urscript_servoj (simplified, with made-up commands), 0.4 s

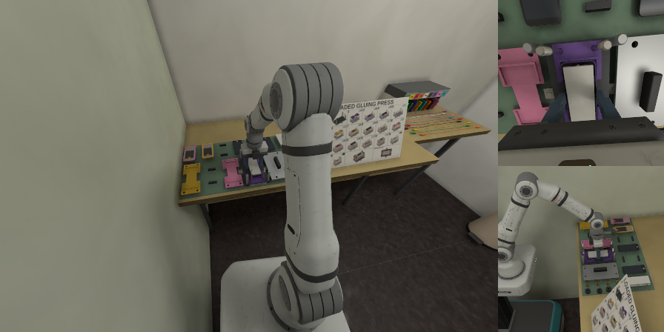R joints -7 26 107 0 47 1, 559 62 889, 0 0 -100, 10 -99 0, 55. Torso joints 423. Camera 4 142 1456, 69 -7 -72, -10 -99 0
servoj([-0.1229, 0.4476, 1.8752, 0.0026, 0.8191, 0.0192])
rq_move(127)
set_torso([0.423])

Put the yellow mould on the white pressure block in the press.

servoj([-0.1759, 0.4229, 1.8507, 0.0023, 0.8686, 0.0726])
